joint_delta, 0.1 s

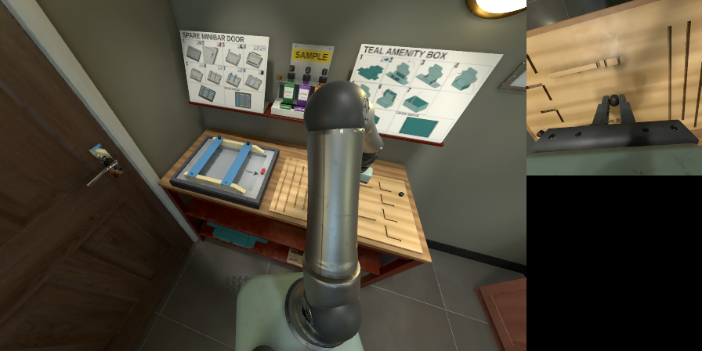R joints -10 33 -50 114 34 48 -30, 439 -230 105, 0 -1 -100, 48 88 -1, 17. Torso joints 468. Base. Camera 10 145 697, 65 -4 -75, -6 -100 0

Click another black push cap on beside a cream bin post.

R398480482525490497576483 T501 B500500500
